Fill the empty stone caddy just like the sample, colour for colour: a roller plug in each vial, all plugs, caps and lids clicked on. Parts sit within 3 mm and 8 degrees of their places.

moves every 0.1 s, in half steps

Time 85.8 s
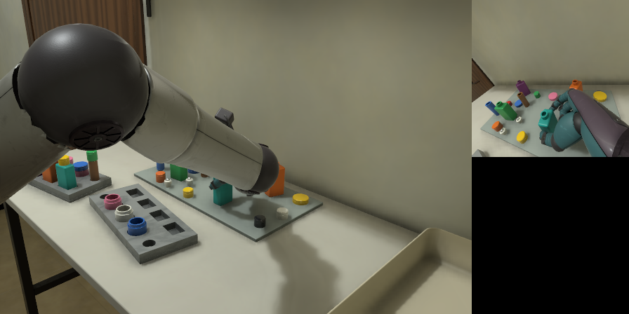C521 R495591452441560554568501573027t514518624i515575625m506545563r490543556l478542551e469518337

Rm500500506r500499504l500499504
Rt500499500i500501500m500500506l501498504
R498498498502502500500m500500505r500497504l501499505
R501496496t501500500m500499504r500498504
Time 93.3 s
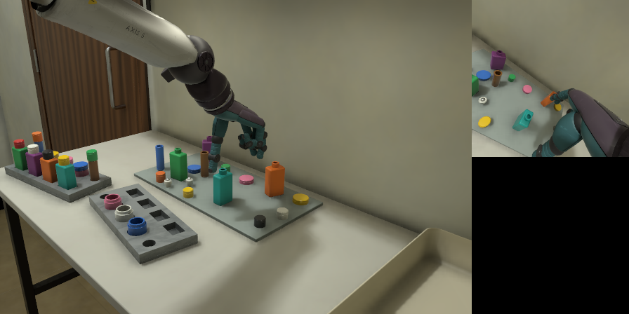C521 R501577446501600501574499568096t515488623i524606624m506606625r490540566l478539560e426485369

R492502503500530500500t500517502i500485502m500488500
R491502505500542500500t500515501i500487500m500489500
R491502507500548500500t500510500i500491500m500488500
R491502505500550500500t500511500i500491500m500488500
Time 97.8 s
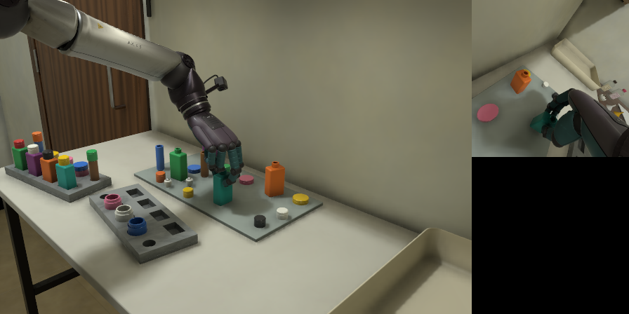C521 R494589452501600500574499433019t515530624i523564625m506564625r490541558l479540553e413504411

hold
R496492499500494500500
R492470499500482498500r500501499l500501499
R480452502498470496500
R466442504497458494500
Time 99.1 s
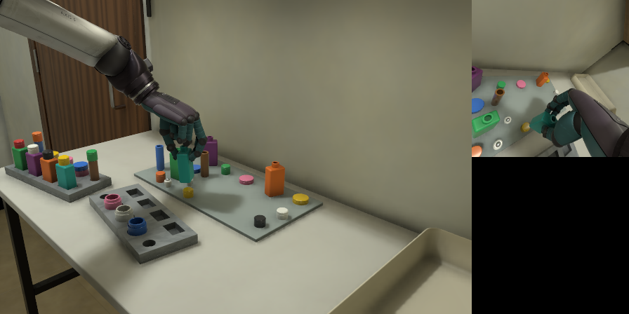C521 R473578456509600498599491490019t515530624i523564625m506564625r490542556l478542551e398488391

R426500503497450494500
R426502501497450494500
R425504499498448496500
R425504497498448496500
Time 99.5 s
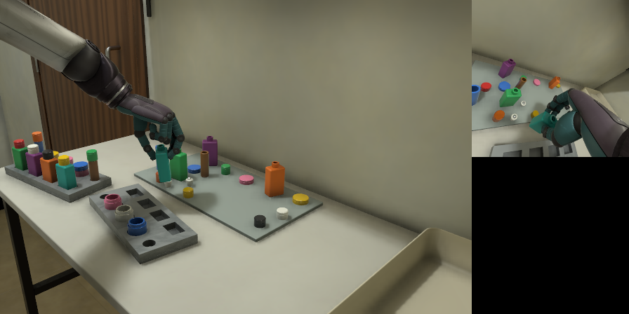C521 R461578457513599499597488519019t515530624i523564625m506564625r490542556l478542551e395484381

R425508497495448495500
R427512497497448494500
R435522496497452494500
R451532494498458496500
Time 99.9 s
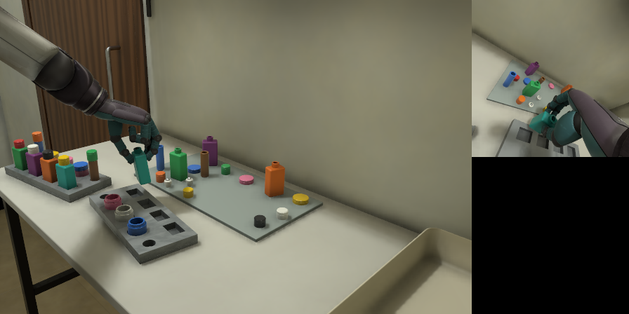C521 R449580457516599501587485546019t515530624i523564625m506564625r490542556l478542551e394481373

R467534494498470498500
hold
R494510497500492500500
hold
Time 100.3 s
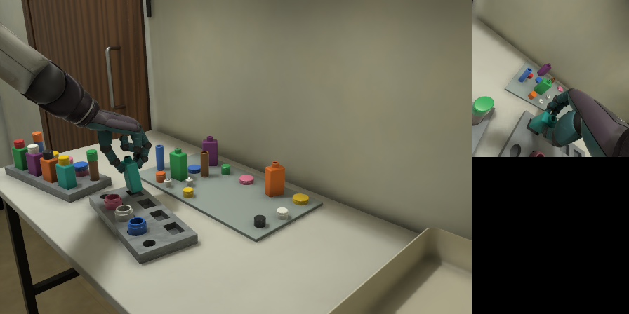C521 R445584457517599502580485558019t515530624i523564625m506564625r490542556l478542551e393481372

hold
hold
R500506496500498496500
R500512496499496494500
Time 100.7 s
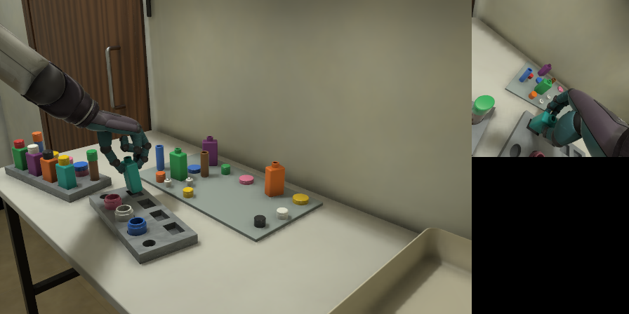C521 R445585457517598502580484558019t515530624i523564625m506564625r490542556l478542551e393481372

R496512497
R494508499
R498504498499500504500
R504506500499500510500
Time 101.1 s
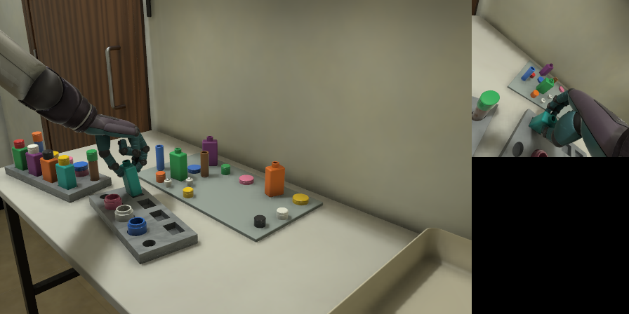C521 R444587457518598502579484559019t515530624i523564625m506564625r490542556l478542551e392481374

R512508499498500518500
R516510498499500524500
R518512498499500522500
R514514498500500518500
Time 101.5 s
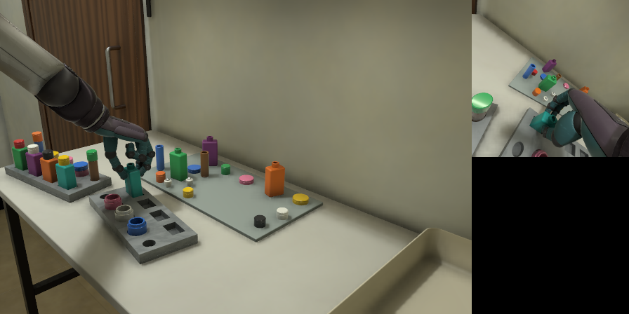C521 R446589457506600501580494559019t515530624i523564625m506564625r490542556l478542551e396482375

R508510499
hold
hold
R501500496
Rt500515496i499491497m500492497r500501500
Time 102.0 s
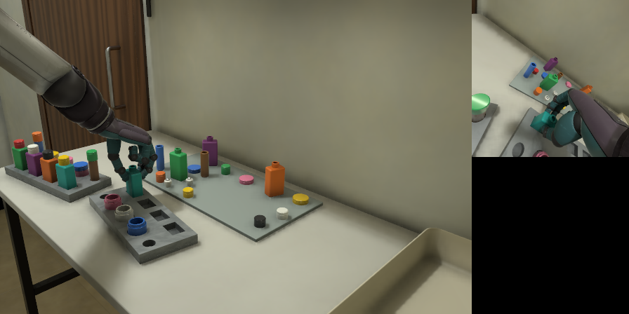C521 R447590457503600501580497560019t515530624i523564625m506564625r490542556l478542551e397482376

hold
Rt500508498i499496499m500496498
R500498498t501500500i500501500m499500500r500499500
R500496498t500498500i500503500m500502500
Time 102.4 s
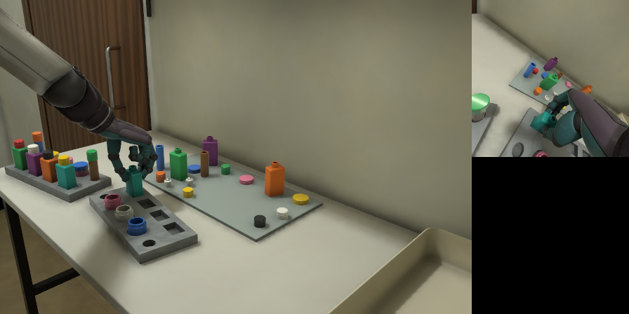C521 R447590457503600501580497559021t515529624i523564625m506564625r490543556l478542551e397482376

Rt500496500i500504500m500504500
R500482496t500490500i500510500m500511500r500499502l500499501
R500460496t500486500i500513500m500515500l501498505
R517438504500502500500t500490500m500511500r500499506l500499503
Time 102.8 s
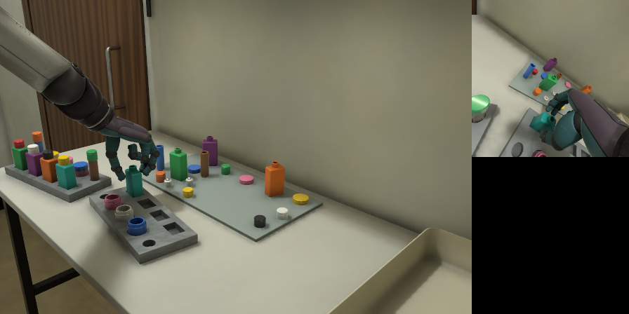C521 R447588457503600501580497559041t515519624i523575625m506575625r490541558l478541553e397481374

R542426515500508500500r500499504l501499505
R574432529500514502500l501499504
R599450538500518502500r500500502
R616468544500518502500m501500500r500500502l500499502
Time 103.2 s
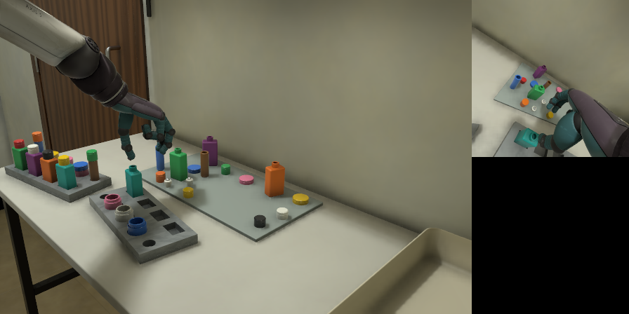C521 R456577461503600501584497554051t515514624i523579625m506580625r490540562l479539558e400481374

R625482547500518502500r500500502
R628490545500518502500r500500502l500500501
R630498542500520502500r500500502
R630506540500520500500r500500502
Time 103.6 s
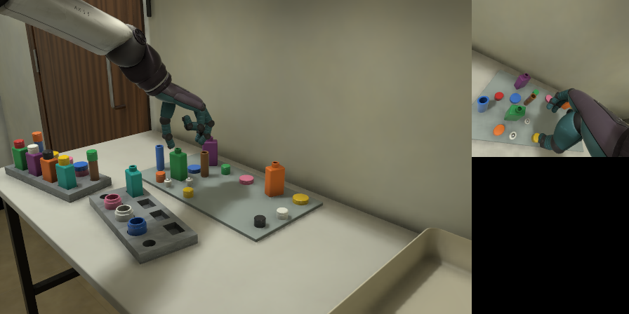C521 R476575469501600500589499545051t515514624i523580625m507580625r490540565l478539559e408486386

R630516538502520500500
R625532535502518500500
R619550530502518502500
R600570524502518500500
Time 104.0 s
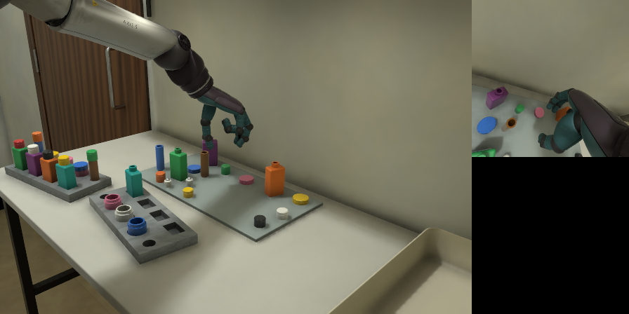C521 R497579475500600500594500535051t515514624i523580625m507580625r490540566l478539559e419496399

R575588517500518500500
R546592511500516500500
R523580503
R508558499
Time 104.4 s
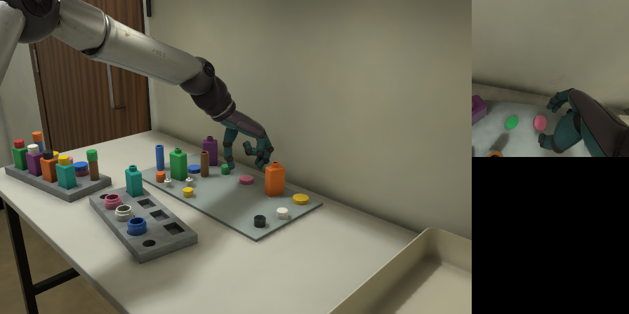C521 R507593478500600500596500527051t515514624i523580625m507580625r490540566l478539559e425506408

hold
hold
R500502498
hold
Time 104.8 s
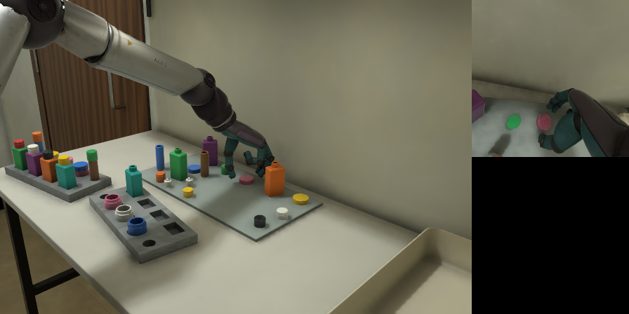C521 R507598478500600500596500526051t515514624i523580625m507580625r490540566l478539559e426507409

hold
R500516498t500506500i500494500m500494500e508508503
R500530498502500500500t500512500i500488500m500488500
Rt500512500i500488500m500488500
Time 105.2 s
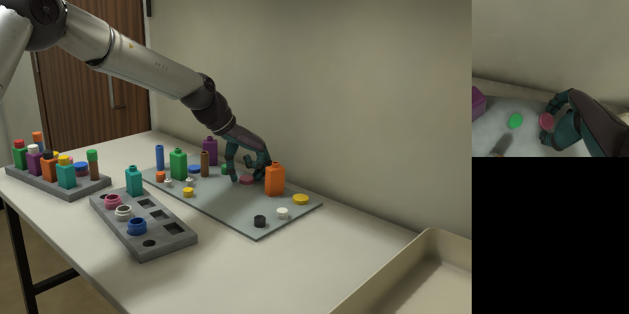C521 R507601478500600500596500526035t515522624i523571625m507571625r490540566l478539559e426508410

R502508498t500507500i500493500m500496500
Rt501505499i500499500m500499499r500500499
Rt502511497i499497499m499496498r500500497l501500498
Rt502516496i499494498m499492497
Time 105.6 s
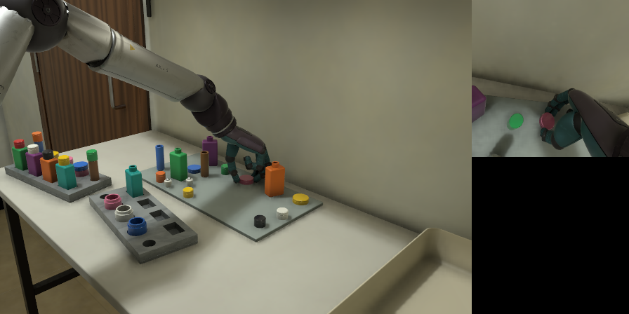C521 R507601478500600501596500526029t515525624i523569625m506569625r490540564l479539558e427509410

Ri499493498r500500497l501501497
Rt501515497i499491498m500491498r500500497
Rm500492498l501500498
Rt500515496r500500497l500500498
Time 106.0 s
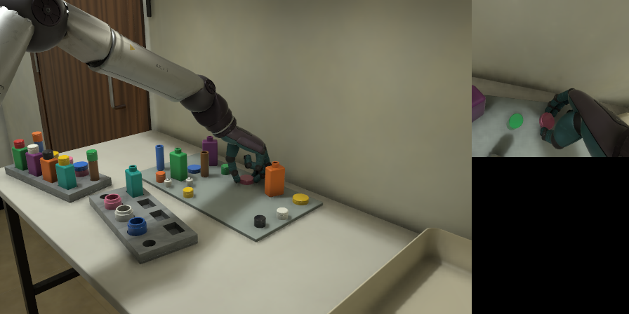C521 R507601478500600501596500526028t516526624i523569625m506568625r490540561l479540555e427508410

Rl500500498
R498488496
R493464493r500501497l500501498
R477442481502500498500
R453428461
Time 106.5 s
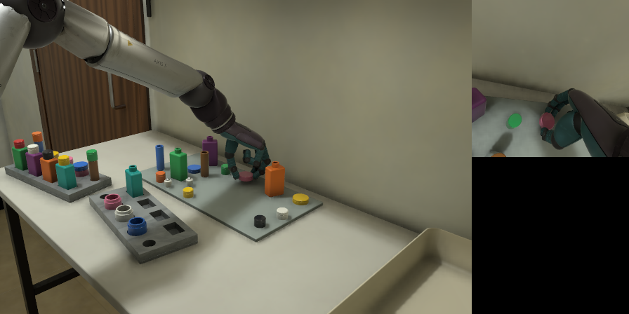C521 R506597477500600501596500526028t515525624i523568625m506568625r490541557l478541553e425506408

R426436441501502496500t500515496r500501499l500501498
R408450427501502496500
R397468418501504494500
R395480414501504494500r499501499
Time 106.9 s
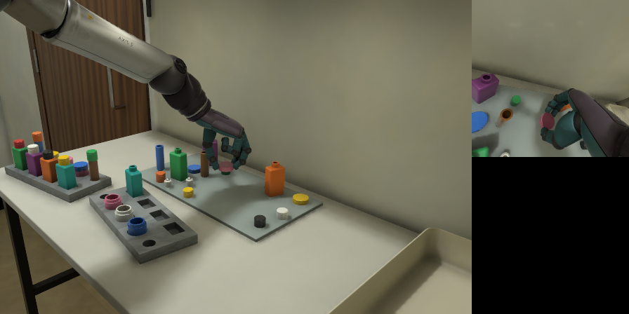C521 R493588467503600502597496525028t514525624i523568625m506568625r490542556l478542551e413494399

R391490413501504494500
R391494413501504494500
R391498413501504492500
R391500413501504492500e430464420
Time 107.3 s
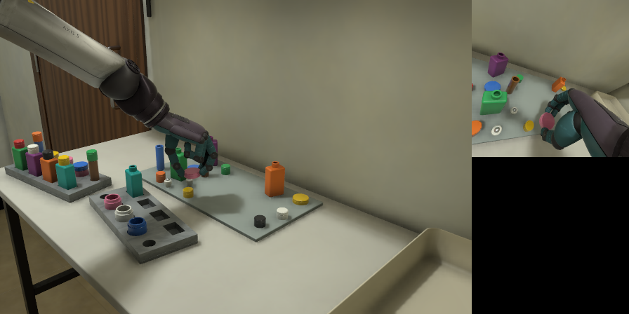C521 R476586453507600503597492523028t514525624i523568625m506568625r490542556l478542551e397487388

R391502413501506490500e441468413
R393502412503506490500
R395504414503506488500
R399506418503506488500
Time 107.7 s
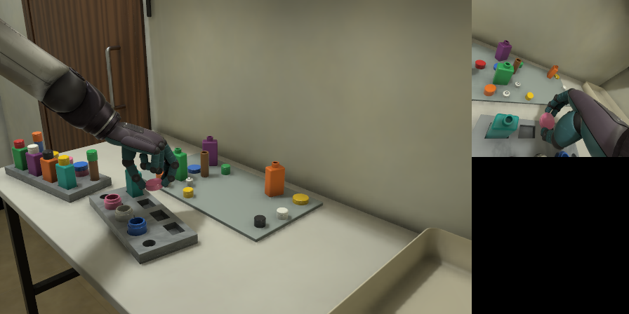C521 R458587440514599504597486520028t514525624i523568625m506568625r490542556l478542551e389481373

R415512432501506490500
R442520451501504492500
R466522472
R484516486
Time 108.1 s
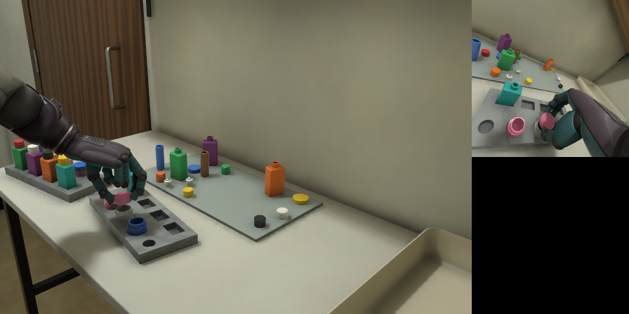C521 R447590430519598505597481517028t514525624i523568625m506568625r490542556l478542551e389480364

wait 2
R502500498
hold
R502500498
R502506498502500502500
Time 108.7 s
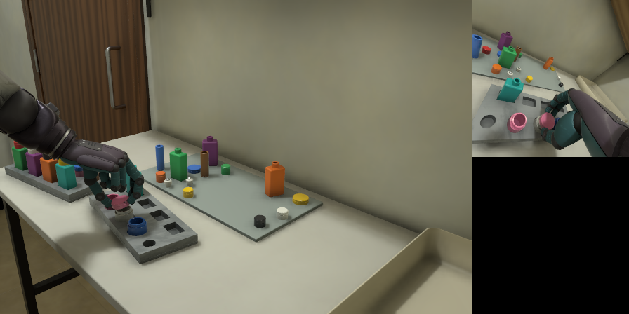C521 R446591430519598504597481517028t514525624i523568625m506568625r490542556l478542551e388480365

R502512498504500501500
R506514497504500501500
R508510499
R510506499501500506500
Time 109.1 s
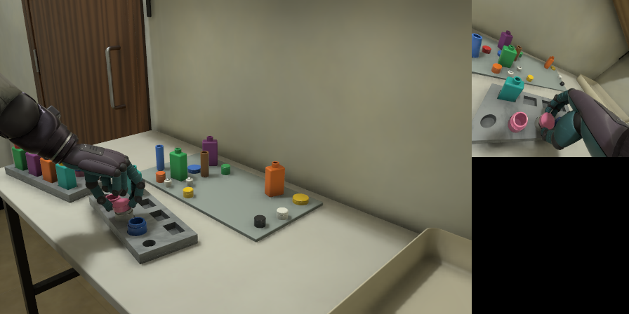C521 R447593430518598506597481517028t514525624i523568625m506568625r490542556l478542551e388480367

R508502499499500512500
R508502499498500520500
R506502499497500525500
R506502499497500523500
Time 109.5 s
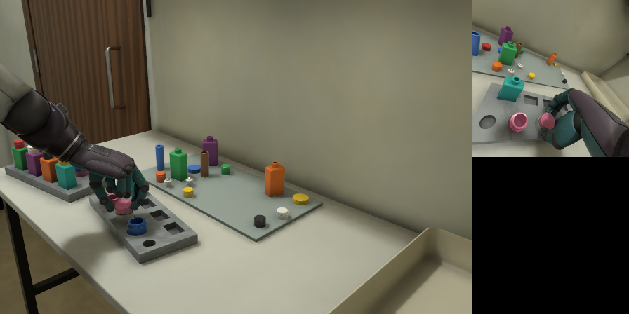C521 R447593430509599505598490517028t514525624i523568625m506568625r490542556l478542551e389480366

R504502500498500518500
hold
hold
hold
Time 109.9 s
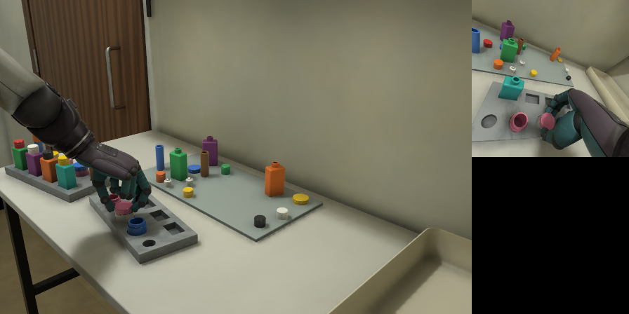C521 R447594430501600504598498517028t514525624i523568625m506568625r490542556l478542551e391480366

hold
R500498498t500511497i499494498m500494498
R500496498t500504499i500498499m500498499
R500494498t500499500i500501500m500501500
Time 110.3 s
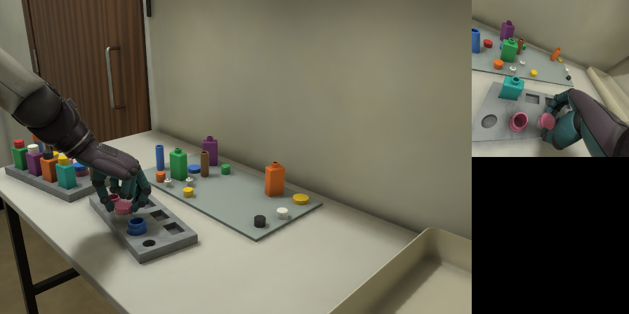C521 R447594430501600504598498517029t514524624i523568625m506568625r490542556l478542551e391480365

R502490498t500497500i500504500m500503500
R502482498t500496500i500505500m500505500
R504476498498500500500t501494500i500507500m500507500r500500503l500498504
R512474499498500496500i500504500m500505500r500499504l500499503
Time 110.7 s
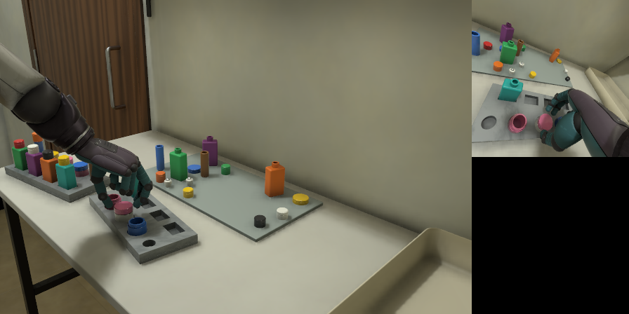C521 R448591430501600504598498517039t514520624i524574625m506574625r490542557l478541551e392479363

R522478499499500490500r500498507l501498506
R534484500498500486500r500500504l501500503
R540490501498500482500r500500504l500500503
R534500500498500486500l500500502
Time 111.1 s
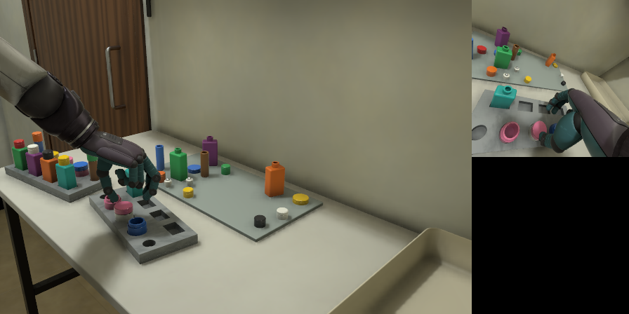C521 R452588431508600503598492517044t515517624i524576625m506576625r490541563l478540557e392479363

R522510499499500490500r500500502
R510518497r500500502
R501522496l501500501
R498522496r500499501
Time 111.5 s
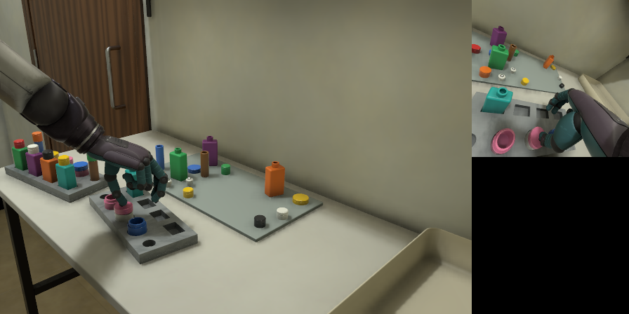C521 R455590431512599502598488517044t515517624i524576625m506576625r490541565l478540558e390480368

R497524494
Rt500499501l500499501
hold
R502520498t500497502
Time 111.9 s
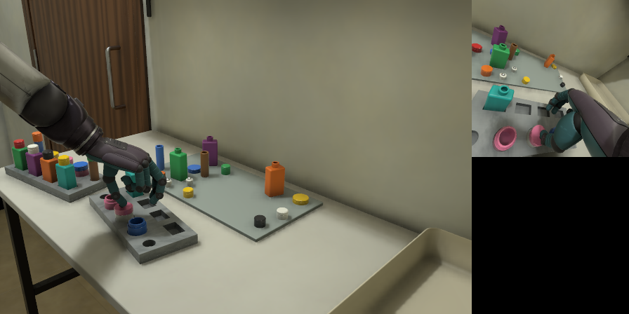C521 R454591431511599503598489518041t515520623i524576625m506576625r490540566l478539560e390480368

Rt500496502
Rt500495502
Rt500494502
R504512498t500489502i500504501m500503500
